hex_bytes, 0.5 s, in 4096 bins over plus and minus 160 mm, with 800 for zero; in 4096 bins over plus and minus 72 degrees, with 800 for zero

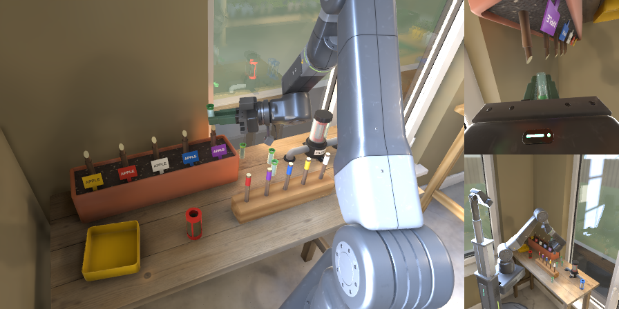R -31 475 736, -98 18 4, -4 0 -100, 17. Base. Camera 684, 3 63 77, 100 -4 0

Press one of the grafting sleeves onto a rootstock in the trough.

80671E7CE8067987F6EBD800800800
